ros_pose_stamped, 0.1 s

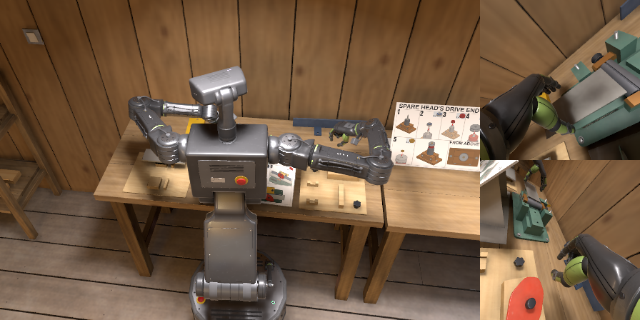R 331 -448 167, 17 20 -96, 62 74 27, 14, tips 15 26 124, 15 67 125, 6 43 74, -10 40 66, -21 39 59. L 430 82 136, 0 3 -100, -99 13 1, 89, tips 15 5 124, 21 -99 125, 4 -99 125, -13 -100 122, -28 -100 105. Base. Camera -1079 -141 1501, 69 6 -72, 5 -100 -3
right_pose: {position: {x: 0.3315, y: -0.4479, z: 0.1675}, orientation: {x: 0.337, y: 0.932, z: 0.126, w: 0.045}}
right_gripper: {position: 0.0138}
right_thumb: {thumb_x: 0.0151, thumb_y: 0.0264, thumb_z: 0.1240}
right_index: {index_x: 0.0153, index_y: 0.0671, index_z: 0.1254}
right_middle: {middle_x: 0.0061, middle_y: 0.0433, middle_z: 0.0741}
right_ring: {ring_x: -0.0095, ring_y: 0.0397, ring_z: 0.0663}
right_little: {little_x: -0.0215, little_y: 0.0389, little_z: 0.0592}
left_pose: {position: {x: 0.4299, y: 0.0822, z: 0.1361}, orientation: {x: -0.660, y: 0.751, z: 0.011, w: 0.008}}
left_gripper: {position: 0.0888}
left_thumb: {thumb_x: 0.0151, thumb_y: 0.0052, thumb_z: 0.1241}
left_index: {index_x: 0.0207, index_y: -0.0986, index_z: 0.1252}
left_middle: {middle_x: 0.0040, middle_y: -0.0987, middle_z: 0.1251}
left_ring: {ring_x: -0.0126, ring_y: -0.0996, ring_z: 0.1217}
left_little: {little_x: -0.0276, little_y: -0.0999, little_z: 0.1047}
base: {forward: 0.0000, left: 0.0000, turn_left: 0.000}

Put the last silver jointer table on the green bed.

right_pose: {position: {x: 0.3314, y: -0.4474, z: 0.1678}, orientation: {x: 0.337, y: 0.932, z: 0.126, w: 0.045}}
right_thumb: {thumb_x: 0.0156, thumb_y: 0.0262, thumb_z: 0.1241}
right_index: {index_x: 0.0145, index_y: 0.0667, index_z: 0.1253}
right_middle: {middle_x: 0.0060, middle_y: 0.0440, middle_z: 0.0745}
right_ring: {ring_x: -0.0095, ring_y: 0.0398, ring_z: 0.0664}
right_little: {little_x: -0.0208, little_y: 0.0395, little_z: 0.0594}
left_pose: {position: {x: 0.4321, y: 0.1281, z: 0.1462}, orientation: {x: -0.663, y: 0.748, z: 0.009, w: 0.005}}
left_gripper: {position: 0.0890}
left_thumb: {thumb_x: 0.0158, thumb_y: 0.0060, thumb_z: 0.1240}
left_index: {index_x: 0.0207, index_y: -0.0991, index_z: 0.1256}
left_middle: {middle_x: 0.0041, middle_y: -0.0985, middle_z: 0.1252}
left_ring: {ring_x: -0.0126, ring_y: -0.0994, ring_z: 0.1217}
left_little: {little_x: -0.0276, little_y: -0.0998, little_z: 0.1047}
base: {forward: -0.0002, left: -0.0002, turn_left: 0.000}
